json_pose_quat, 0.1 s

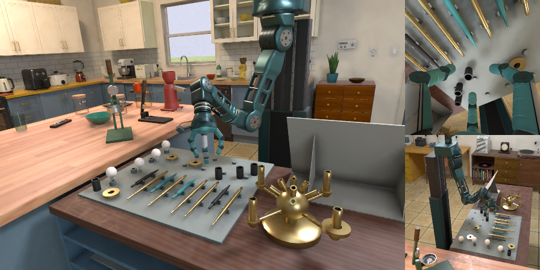R 436 -146 113, -5 3 -100, -90 -44 3, 75, tips 0 -46 152, 39 23 152, -40 23 152. Base. Camera 1202 289 481, -82 -48 -31, -49 87 -6
{"arm": {"position": [0.436, -0.146, 0.113], "rotation": [0.002, 0.849, -0.528, -0.030], "gripper": 0.075, "thumb": [0.000, -0.046, 0.152], "index": [0.039, 0.023, 0.152], "middle": [-0.040, 0.023, 0.152]}, "base": [0.000, 0.000, 0.000]}

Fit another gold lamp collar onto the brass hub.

{"arm": {"position": [0.401, -0.189, 0.100], "rotation": [0.004, 0.837, -0.547, -0.018], "index": [0.040, 0.023, 0.152], "middle": [-0.041, 0.023, 0.152]}}
